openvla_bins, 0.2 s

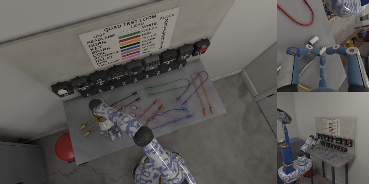R -155 269 1164, 31 78 54, -58 61 -54, 19, tips 0 -18 132, 15 9 132, -15 9 132. Base. Camera 1225, 0 -32 -95

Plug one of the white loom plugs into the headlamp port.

141 122 135 128 128 128 35 128 128 128 128 128 128 128 128 128 128 128 128
